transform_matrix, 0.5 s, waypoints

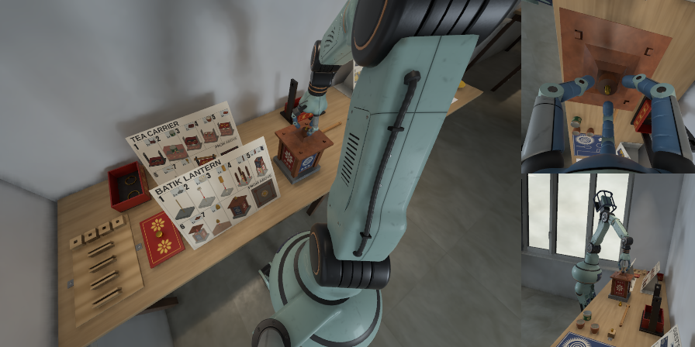R 384 -263 1061, -1 1 -100, 94 -34 -1, 47, tips 0 -31 147, 27 16 147, -27 16 147. Base. Head -32 57. Camera 29 173 1550, 46 -29 -84, -53 -85 0
matrix: 0.344 0.939 -0.010 0.384 0.939 -0.344 0.009 -0.263 0.005 -0.012 -1.000 1.061; gripper: 0.047; thumb: 0.000 -0.031 0.147; index: 0.027 0.016 0.147; middle: -0.027 0.016 0.147
base: 0.000 0.000 0.000
head: -0.559 1.000

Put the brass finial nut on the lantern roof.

matrix: 0.629 0.777 0.034 0.387 0.777 -0.629 -0.014 -0.309 0.010 0.036 -0.999 1.115; middle: -0.028 0.016 0.147
head: -0.557 0.999
